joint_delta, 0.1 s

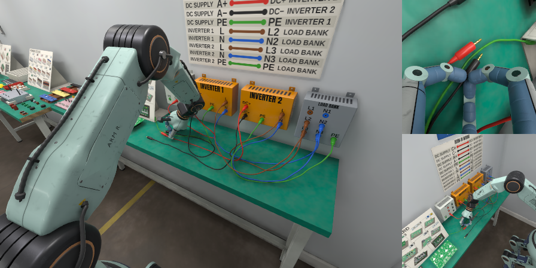R joints -13 41 86 51 46 -54, 526 281 8, 1 61 -79, 88 38 30, 5, tips 0 -13 132, 7 4 130, -8 6 132. Torso joints 189. Camera -2 -275 519, 66 47 -58, 55 -84 -6

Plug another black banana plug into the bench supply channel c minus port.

R500507496506496490495t500505498i495498498m505497496
